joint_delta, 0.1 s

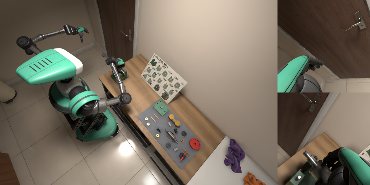R joints 66 17 -61 108 35 -95 59, 474 54 160, 0 5 -100, 98 20 1, 36, tips 15 21 124, 21 74 125, 4 71 126, -12 68 122, -28 70 109. L joints 77 116 -62 131 66 -63 54, 385 485 257, 18 11 -98, -85 -48 -21, 96, tips 15 12 123, 21 -106 124, 4 -106 125, -13 -107 122, -28 -104 102. Torso joints 307. Base. Camera 42 -647 1187, 35 31 -88, 76 -64 7

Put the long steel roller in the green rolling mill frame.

R523474479477496462490486t501529491i500484496m501491497r501494498l500501500 L500503499501501503499500 B500500500
